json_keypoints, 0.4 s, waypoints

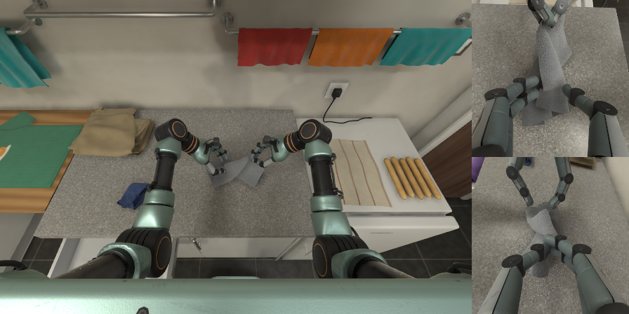R 545 -69 281, 16 66 -74, 98 0 21, 0, tips 0 -7 146, 12 -2 146, -12 8 148. L 534 47 254, 5 -60 -80, -100 -2 -4, 36, tips 0 27 145, 12 -26 146, -12 -25 147. Base. Head 0 56. Camera 125 0 912, 56 0 -83, 0 -100 0
{"right": {"points": [525.8, -147.7, 369.2, 535.0, -68.9, 278.7, 554.6, -68.9, 282.8], "thumb": [0.0, -6.6, 146.0], "index": [11.5, -2.2, 145.6], "middle": [-11.5, 7.6, 147.9]}, "left": {"points": [528.4, 118.5, 349.7, 506.2, 46.0, 252.6, 561.6, 47.2, 254.9], "thumb": [0.0, 26.9, 144.9], "index": [11.5, -26.1, 146.5], "middle": [-11.5, -25.4, 146.5]}, "base": [0.0, 0.0, 0.000], "head": [0.000, 0.980]}

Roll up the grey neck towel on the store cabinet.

{"right": {"points": [525.7, -147.7, 369.4, 534.9, -68.8, 278.9, 554.4, -68.9, 283.0], "thumb": [0.0, 11.1, 137.2], "index": [11.5, -11.9, 140.8], "middle": [-11.5, -8.3, 141.0]}, "left": {"points": [559.3, 108.1, 351.8, 523.1, 37.7, 257.3, 579.2, 40.7, 250.6], "thumb": [0.0, 27.7, 145.1], "index": [11.5, -26.1, 146.6], "middle": [-11.5, -26.2, 146.7]}, "base": [0.1, 0.1, 0.000]}
